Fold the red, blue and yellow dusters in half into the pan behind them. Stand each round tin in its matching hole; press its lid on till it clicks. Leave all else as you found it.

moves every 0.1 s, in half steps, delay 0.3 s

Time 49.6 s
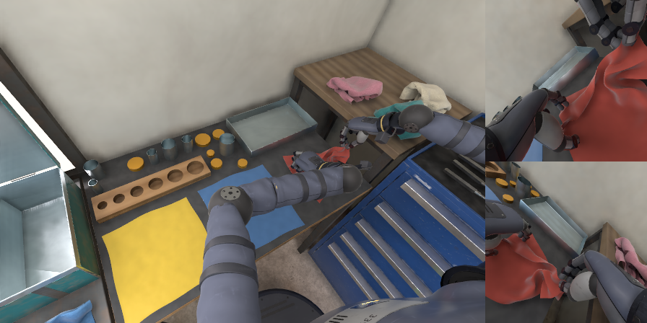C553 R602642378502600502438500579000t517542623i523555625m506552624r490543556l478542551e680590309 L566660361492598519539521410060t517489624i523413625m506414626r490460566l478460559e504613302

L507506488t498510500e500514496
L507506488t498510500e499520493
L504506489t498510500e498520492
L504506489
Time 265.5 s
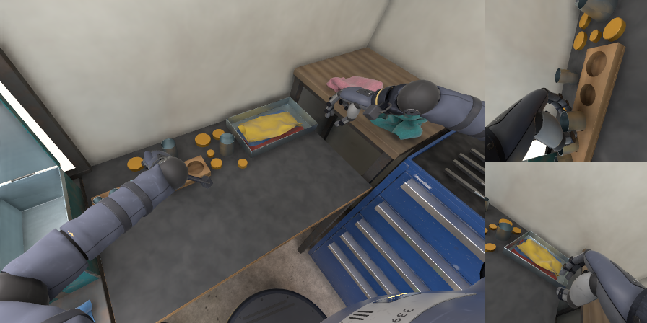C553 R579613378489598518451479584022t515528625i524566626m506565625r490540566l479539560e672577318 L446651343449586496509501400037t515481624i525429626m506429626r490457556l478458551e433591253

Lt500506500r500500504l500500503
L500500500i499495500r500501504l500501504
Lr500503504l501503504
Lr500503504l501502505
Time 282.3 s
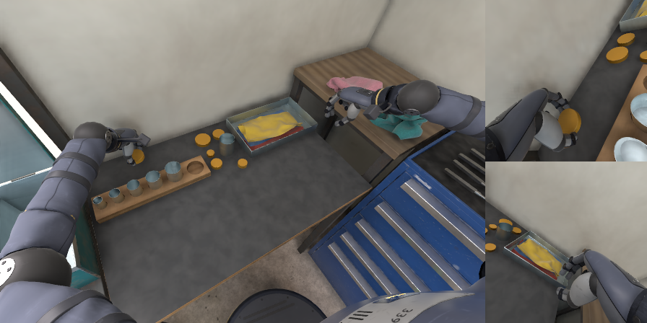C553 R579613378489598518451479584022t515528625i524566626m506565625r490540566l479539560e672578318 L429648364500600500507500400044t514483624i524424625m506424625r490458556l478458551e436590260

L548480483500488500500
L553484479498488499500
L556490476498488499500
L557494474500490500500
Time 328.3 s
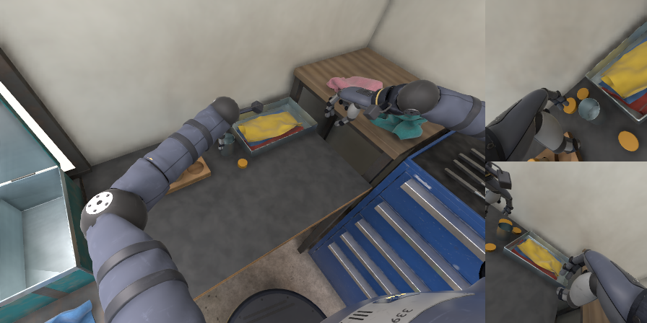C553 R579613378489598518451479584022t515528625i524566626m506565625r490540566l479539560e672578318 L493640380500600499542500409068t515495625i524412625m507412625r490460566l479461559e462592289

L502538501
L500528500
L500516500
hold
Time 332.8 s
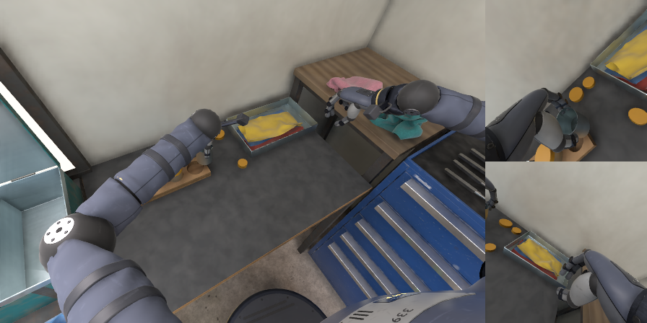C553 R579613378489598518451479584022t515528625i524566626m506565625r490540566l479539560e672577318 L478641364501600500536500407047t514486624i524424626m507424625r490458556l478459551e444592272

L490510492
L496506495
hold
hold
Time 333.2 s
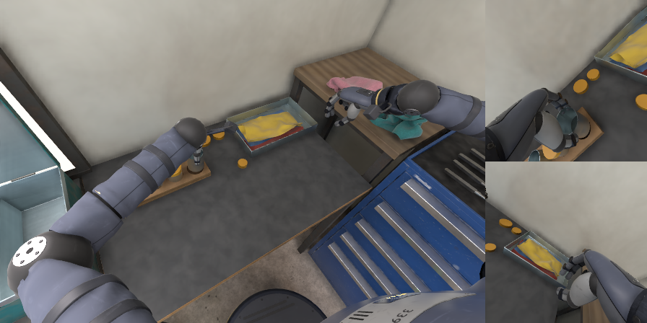C553 R579613378489598518451479584022t515528625i524566626m506565625r490540566l479539560e672577318 L474642361501600500535499406047t515486624i524424626m506424625r490457556l478459551e441593267

L500500500
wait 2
L499500502
L499500502503500499500
L499502502
L500506500
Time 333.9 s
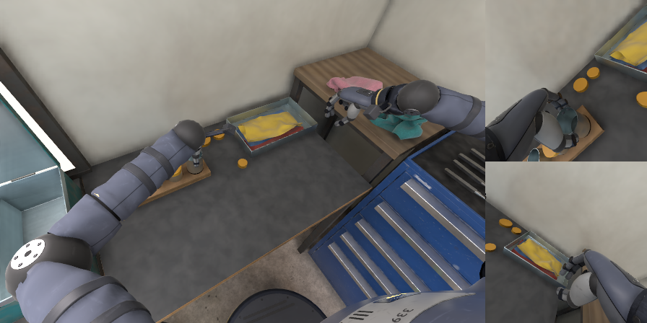C553 R579613378489598518451479584022t515528625i524566626m506565625r490540566l479539560e672577318 L474643360501600499535499407047t515486624i523424626m506424625r490457556l478459551e441593267

L500508500
L500510500
L500510500
L501510498
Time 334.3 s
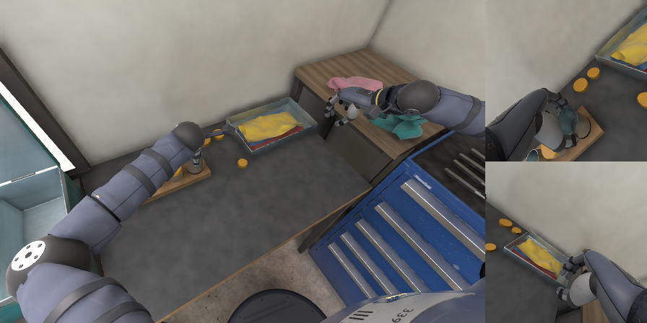C553 R579613378489598518451479584022t515528625i524566626m506565625r490540566l479539560e672577318 L474644361501600501535500406047t515486624i523424626m506424625r490457556l478459551e441594267

L501510498
L500510500
L500508500
L500508500
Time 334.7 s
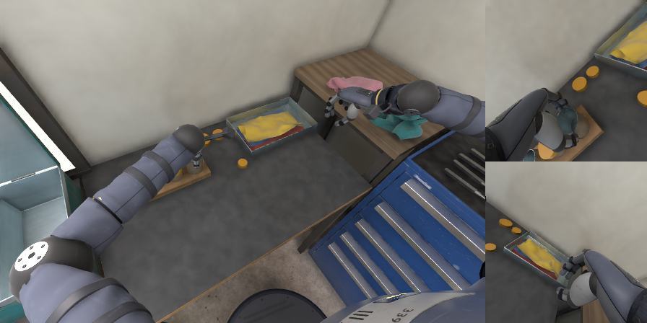C553 R579613378489598518451479584022t515528625i524566626m506565625r490540566l479539560e672577318 L474647361501600501535500406047t515486624i523424626m506424625r490457556l478459551e441595267

L500508500t500482497
L500506500
hold
hold
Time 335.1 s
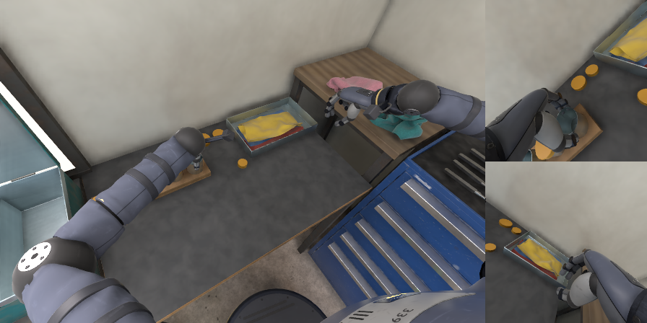C553 R579613378489598518451479584022t515528625i524566626m506565625r490540566l479539560e672577318 L474649361501600501535500406047t515486624i523424626m506424625r490457556l478459551e442596267

hold
Lt500491499i500505499m500505499
Lt501500500i500501500m500501500
Lt500501500i500498500m500498500
Lt500502500i500497500m500497500
L501502498t500503500i500496500m500496500
Lt500507500i500491500m500491500r500501502l500501502
L500500500t500506500i500491500m500491500r500500504l500501504
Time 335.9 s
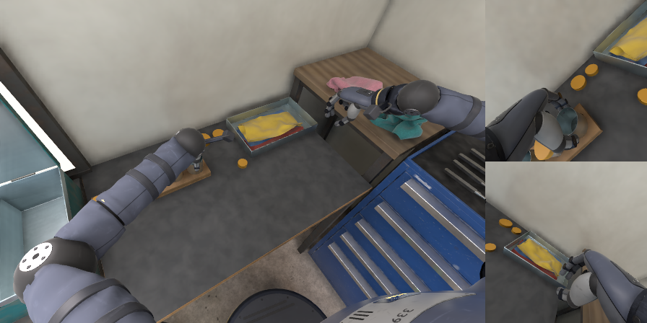C553 R580613378489598518451479584022t515528625i524566626m506565625r490540566l479539560e672577318 L474649361501600501535500406051t515488624i524422626m506422626r490457556l478459551e442596267

Lt500503500r500501503l500501503
Lr500503504l501502503
Lr500503504l501502503
Ll501501503
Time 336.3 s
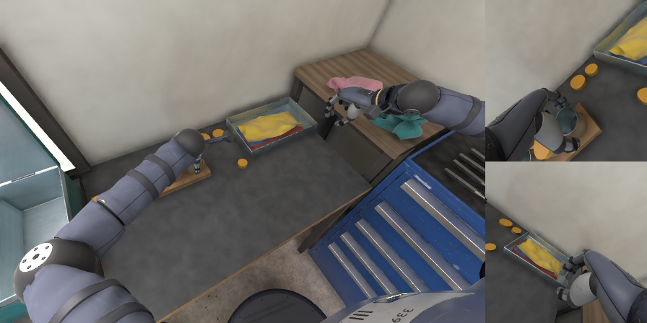C553 R579613378489598518451479584022t515528625i524566626m506565625r490540566l479539560e672577318 L474649361501600501535500406066t515494624i524413626m506413626r490458559l478460555e442596267

Lr500500502
L500496500r500500502l500500502
L500488500
L500478500r500500502
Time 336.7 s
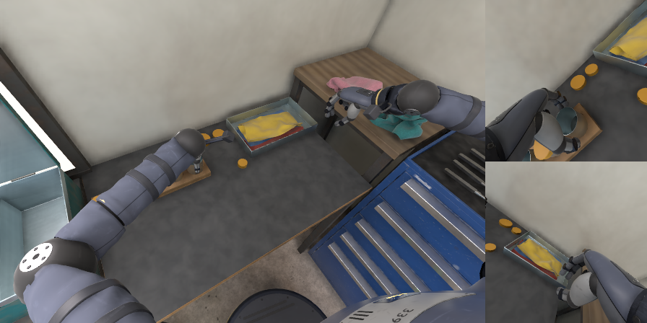C553 R579613378489598518451479584022t515528625i524566626m506565625r490540566l479539560e672577318 L474649361501600501535500406067t515494624i524413626m506412626r490461563l479461558e442596267

L500468500r500499501
L500470500r500499501
L498484499
hold
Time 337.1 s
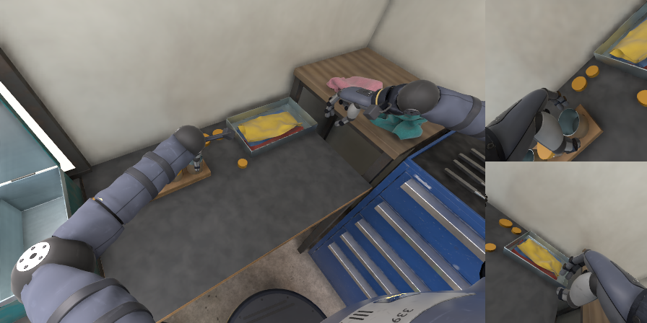C553 R579613378489598518451479584022t515528625i524566626m506565625r490540566l479539560e672577318 L474644361501600501535500407067t515494624i524413626m506412626r490460565l478462559e441594267

L500500500
hold
L500496509500504500500t500501500i500499500m500498500
L499488522499508502500
L497484542499514502500i500499500e512482527
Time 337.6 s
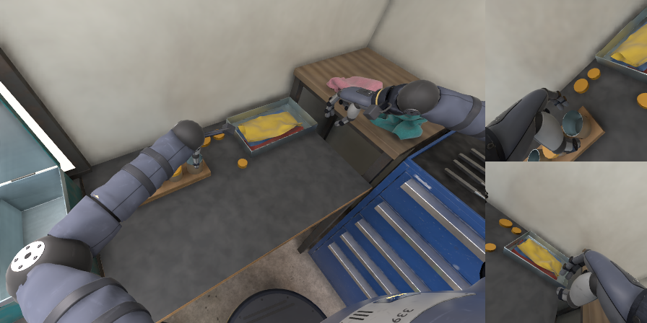C553 R579613378489598518451479584022t515528625i524566626m506565625r490540566l479539560e672577318 L474643361501600501535500406067t515494624i524413626m506412626r490460566l478462559e441593267

L499488559499520502500t500501500
L499492568501522503500
L501498564502522501500
L503504561502522501500
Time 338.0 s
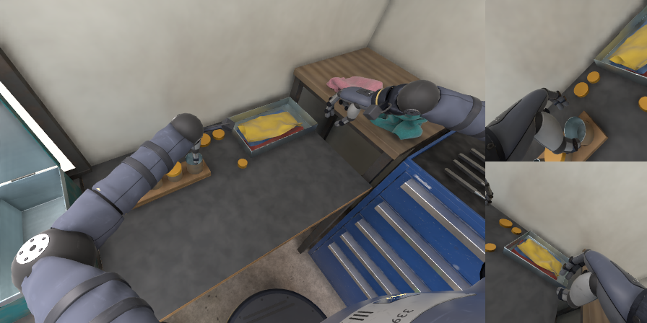C553 R579613378489598518451479584022t515528625i524566626m506565625r490540566l479539560e672578318 L473640369500600500526500403069t515495624i524412626m506411626r490460566l478462559e444591273

L506510560500520500500
L507516558500518500500
L509522555503518499500
L509530546503518499500
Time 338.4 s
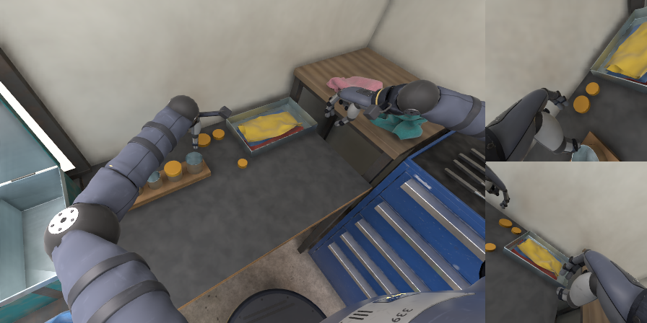C553 R579613378489598518451479584022t515528625i524566626m506565625r490540566l479539560e672577318 L474641381500600499511500401069t515495624i524412626m506411626r490460566l478462559e453590282

L508536532502516501500
L507544520502512501500
L505554512500508500500
L502556508500504500500
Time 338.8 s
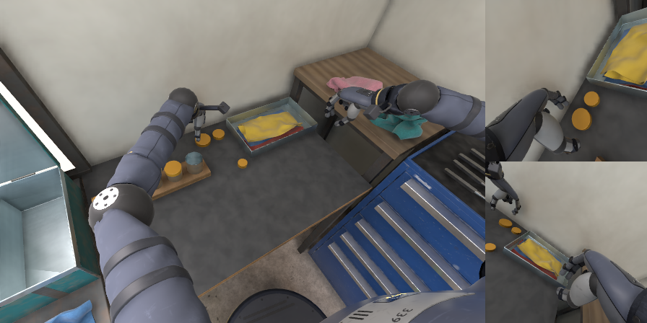C553 R580613378489598518451479584022t515528625i524566626m506565625r490540566l479539560e672577318 L476647393500600500496500400069t515495624i524412626m506411626r490460566l478462559e463592290

L502548505
L500538500
L500524500
L498512499
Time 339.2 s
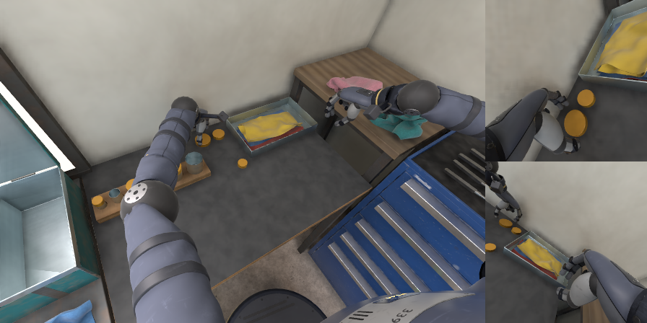C553 R579613378489598518451479584022t515528625i524566626m506565625r490540566l479539560e672577318 L477657395500600499492499400069t515495624i524412626m506411626r490460566l478462559e471596293

L500504500
hold
hold
Lt500495500i500504500m500505500
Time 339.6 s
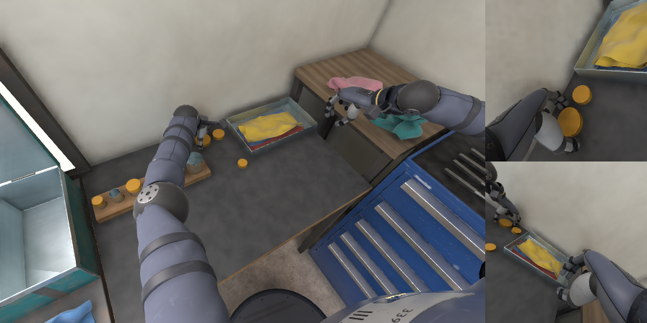C553 R579613378489598518451479584022t515528625i524566626m506565625r490540566l479539560e672577318 L477662395500600500492500400069t515495624i524412626m506411626r490460566l478462559e473598293

hold
Lt500495500i500504500
Lt500496500i500504500m501505500
Lt500496500i500504500m501505500
Lt500496500i500505500m500505500
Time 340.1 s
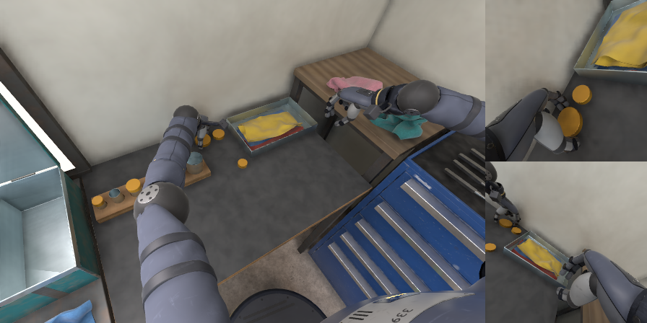C553 R580613378489598518451479584022t515528625i524566626m506565625r490540566l479539560e672577318 L477662395500600500492500400061t515491624i524415626m506415626r490460566l478462559e473598293

Lt500496500i500505500m500502500
Lt500501500i500505500m500500499
Lt500493500i500502500m500504499r500500499l501499500
Lt501485498i499505499m500507498r500500497l501499498
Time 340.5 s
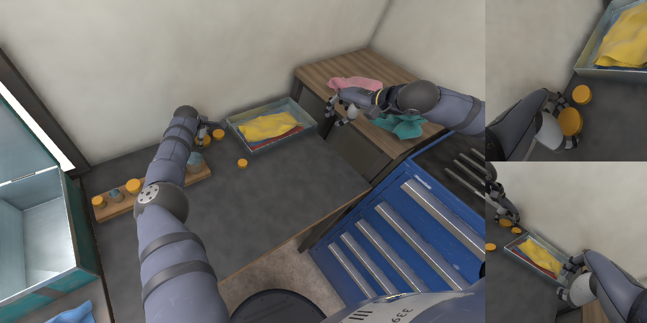C553 R580613378489598518451479584022t515528625i524566626m506565625r490540566l479539560e672577318 L477662395500600500492500400054t515489624i524420626m506419626r490460566l478462559e473598293

Lt502477497i499508499m500510498
Lt502479497i499509499r500500497l501500497
Lt501479497i499511499m500512498r500500497
Ll500500498
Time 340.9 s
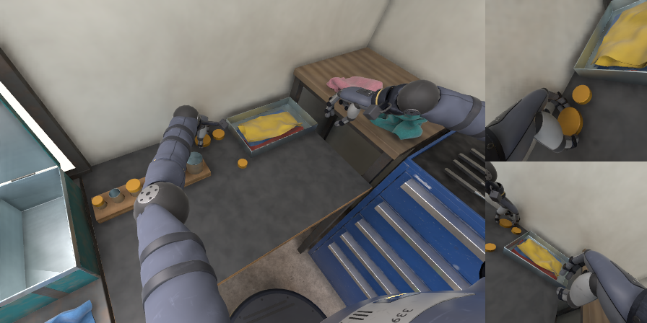C553 R580613378489598518451479584022t515528625i524566626m506565625r490540566l479539560e672577318 L477662395500600500492500400051t515487624i524420625m506420625r490460564l479461558e473598293

Lr500500497l500500498
hold
Lr500499497l500499498
hold
Lr500499498l500499498
L500496500
L501490498r500499498l500499498
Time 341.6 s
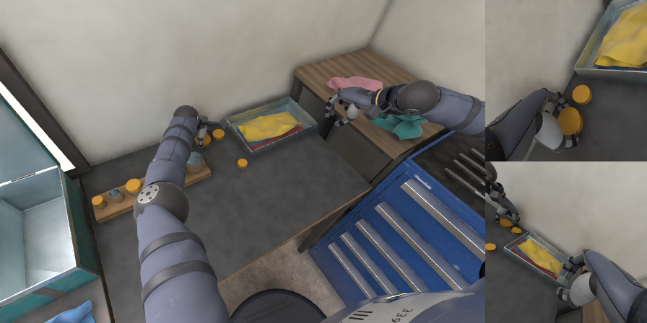C553 R579613378489598518451479584022t515528625i524566626m506565625r490540566l479539560e672577318 L477662395500600500492500400051t515487624i524421626m507421625r490459558l479460553e473598293

L500480496
L499468493e471484491
L499456490r499499499
L497448485500496500500
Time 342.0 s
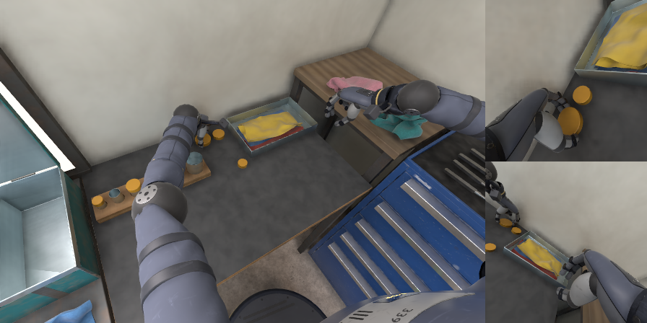C553 R580613378489598518451479584022t515528625i524566626m506565625r490540566l479539560e672577318 L477660395500600500493500400051t515487624i524421626m507421625r490458556l478459551e471597293

L495446479500492500500
L491448475500490500500
L491456470500486500500
L494468465500482500500
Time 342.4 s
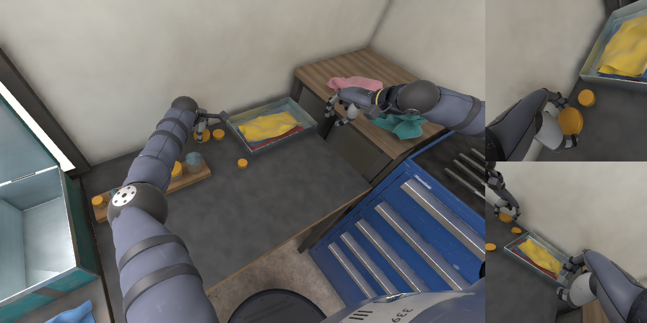C553 R580613378489598518451479584022t515528625i524566626m506565625r490540566l479539560e672577318 L476650392500600500496500400051t515487624i524421626m507421625r490458556l478459551e462593289

L496476457498478499500
L496480450498472499500
L497484443500472500500
L498490442500476500500e465494465
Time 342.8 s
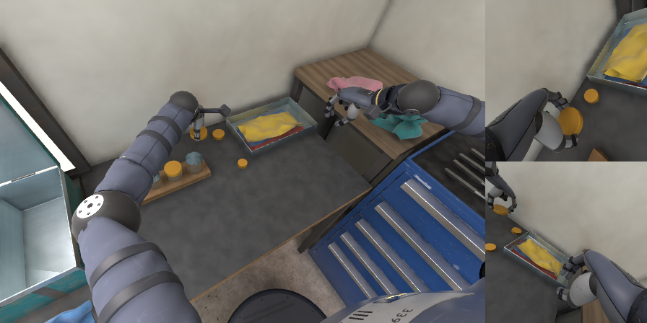C553 R579613378489598518451479584022t515528625i524566626m506565625r490540566l479539560e672577318 L475642384499600500509501400051t515487624i524421626m507421625r490457556l478459551e453590282

L499496440498484499500
L500500443
L499506447
L499510456
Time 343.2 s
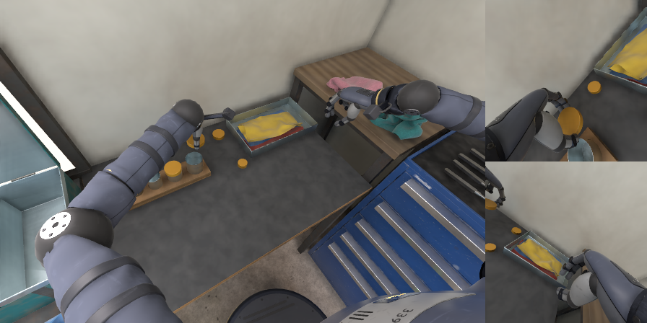C553 R579612378489598518451479584022t515528625i524566626m506565625r490540566l479539560e672577318 L474639371499600501526501404051t515487624i524421626m507421625r490457556l478459551e445590274

L499512468
L500514479
L500510491
hold
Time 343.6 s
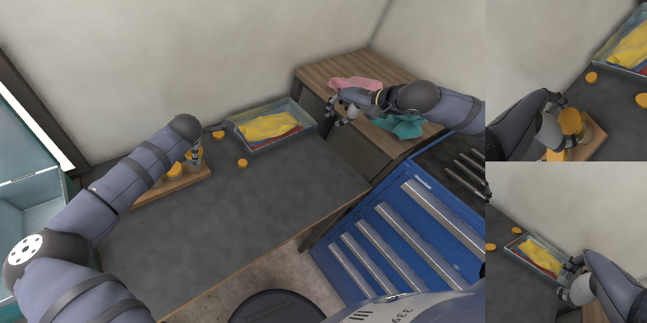C553 R579613378489598518451479584022t515528625i524566626m506565625r490540566l479539560e672577318 L474641362500600501527501404051t515487624i524421626m507421625r490457556l478459551e440591267

L500500500
hold
hold
hold
L500500500
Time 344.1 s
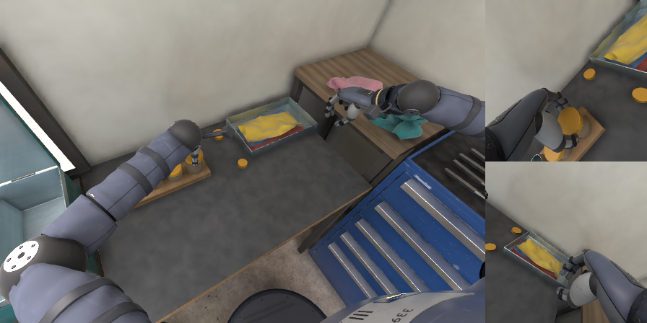C553 R579613378489598518451479584022t515528625i524566626m506565625r490540566l479539560e672577318 L474642361500600500526500404051t515487624i524421626m507421625r490457556l478459551e440592266

L501502498502500501500
L501504498
L498506499
L498508499
L500510500
L500510500
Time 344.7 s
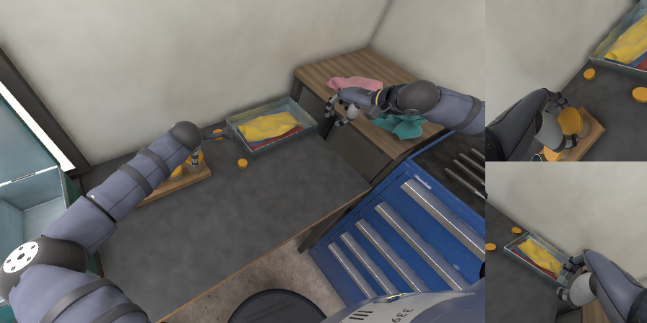C553 R579613378489598518451479584022t515528625i524566626m506565625r490540566l479539560e672577318 L474643360499600501526501404051t515487624i524421626m507421625r490457556l478459551e440592266

L500508500
L500508500
L500506500
hold
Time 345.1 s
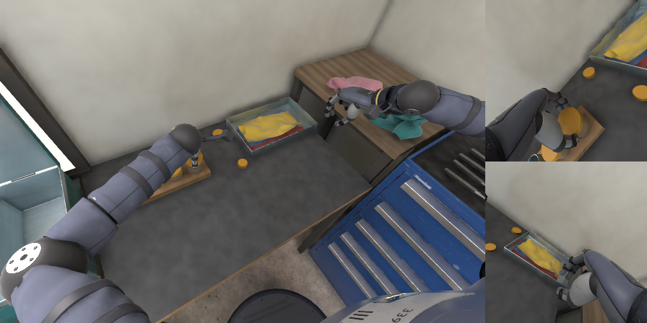C553 R579613378489598518451479584022t515528625i524566626m506565625r490540566l479539560e672577318 L474646360499600501526501404051t515487624i524421626m507421625r490457556l478459551e440593266

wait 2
L500502500t502468493i498516498m499516496
L500504500t503463490i498518496m499518494
L501506498t503462489i498519496m499519494
L501508498
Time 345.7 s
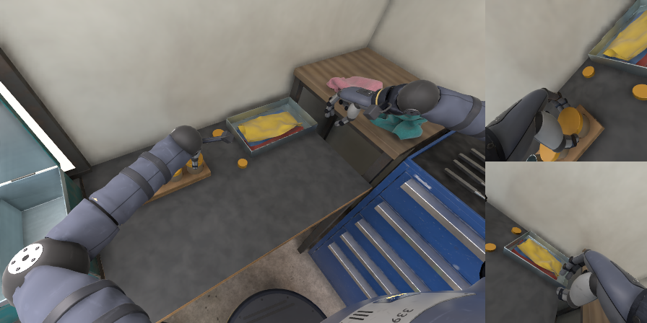C553 R579613378489598518451479584022t515528625i524566626m506565625r490540566l479539560e672577318 L474646360499600501526501404051t515487624i524421626m506421625r490457556l478459551e440594266

L500510500t503463490
L500512500
L500514500
L500518500
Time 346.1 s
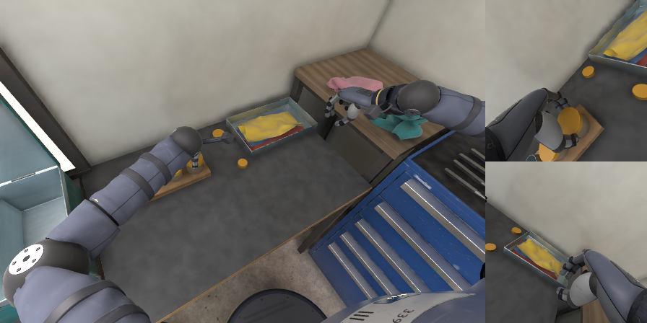C553 R580612378489598518451479584022t515528625i524566626m506565625r490540566l479539560e672577318 L474647361499600501526501404050t515486624i524421625m505422625r490457556l478459551e440594266

hold
L499520497
hold
hold
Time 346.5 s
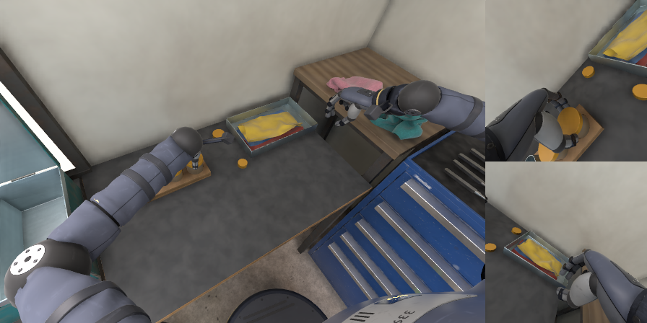C553 R580612378489598518451479584022t515528625i524566626m506565625r490540566l479539560e672577318 L474647361499600502526502404050t515486624i523422625m505422625r490457556l478459551e441594266

hold
L498516499
L498512499
L500508500e499494502
L500502500
L499498497
L499492497
L500488500
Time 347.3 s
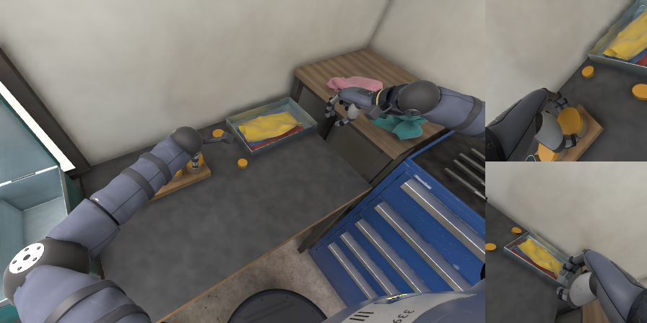C553 R580613378489598518451479584022t515528625i524566626m506565625r490540566l479539560e672577318 L474647361499600501526501404050t515486624i523422625m505422625r490457556l478459551e440593266

L500486500
L500486500
L500486500
L500488500
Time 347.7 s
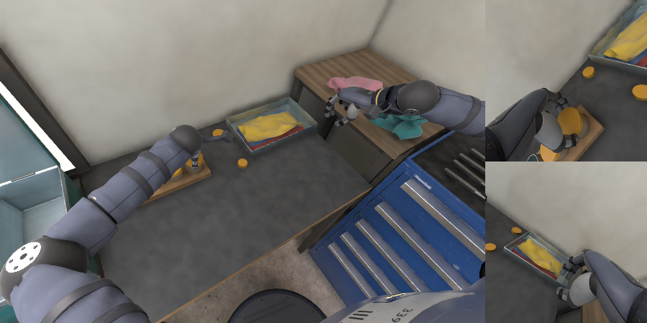C553 R579613378489598518451479584022t515528625i524566626m506565625r490540566l479539560e672577318 L474645360499600501526501404050t515486624i523422625m505422625r490457556l478459551e440592266

L500492500
hold
hold
hold
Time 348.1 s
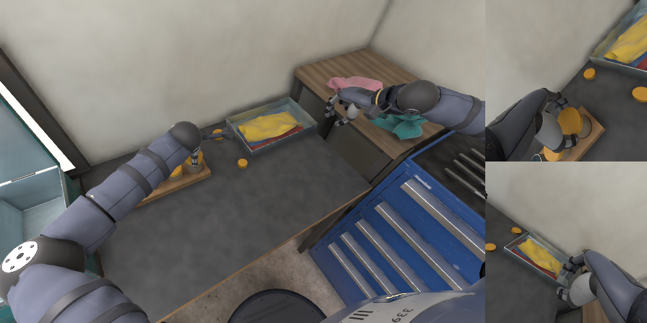C553 R579613378489598518451479584022t515528625i524566626m506565625r490540566l479539560e672577318 L474643360499600501526501404050t515486624i523422625m505422625r490457556l478459551e440591266

L500500500498500499500
hold
L500502500
L500506500501500498500
L501510498
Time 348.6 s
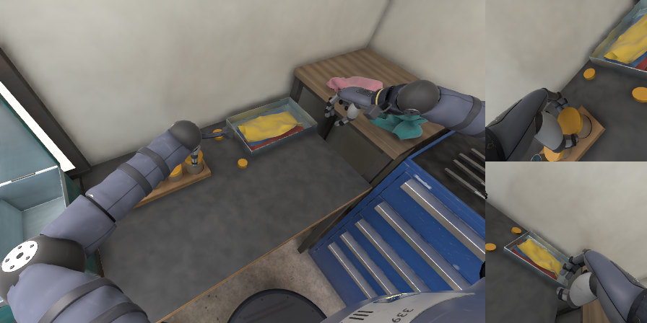C553 R579613378489598518451479584022t515528625i524566626m506565625r490540566l479539560e672577318 L474643360500600500527500404050t515486624i523422625m505422625r490457556l478459551e440591266

L500510500
L500512500
L500510500
L501508498t502462489m501518495r500499500
